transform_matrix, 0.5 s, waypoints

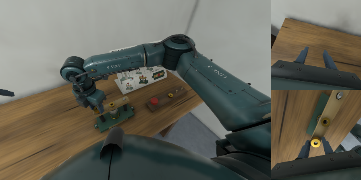R 360 116 142, 1 1 -100, -54 -84 -1, 39. L 449 497 206, 55 19 -81, 34 -94 1, 50. Base. Head -11 46. Camera 108 -15 498, 68 -13 -72, -18 -98 0
right matrix: 0.843 -0.538 0.007 0.360 -0.538 -0.843 0.012 0.116 0.000 -0.014 -1.000 0.142; gripper: 0.039
left matrix: 0.763 0.337 0.552 0.449 0.278 -0.941 0.191 0.497 0.584 0.007 -0.812 0.206; gripper: 0.050
base: 0.000 0.000 0.000
head: -0.184 0.805

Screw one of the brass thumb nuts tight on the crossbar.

right matrix: 0.853 0.521 0.009 0.360 0.521 -0.853 0.011 0.116 0.014 -0.004 -1.000 0.142
left matrix: 0.763 0.337 0.552 0.450 0.278 -0.941 0.191 0.497 0.584 0.007 -0.812 0.207
head: -0.183 0.804
